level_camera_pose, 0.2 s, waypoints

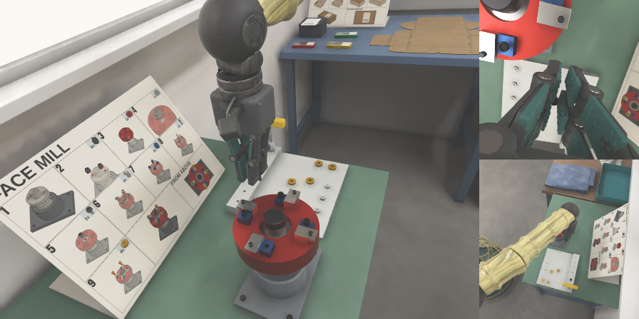R -25 335 409, -1 100 0, -85 -1 53, 8. Base. Camera 522, -8 61 79, 99 14 0
R494584352499600500415499553008 B500500500

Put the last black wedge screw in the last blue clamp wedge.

R496578343500600500401500514000
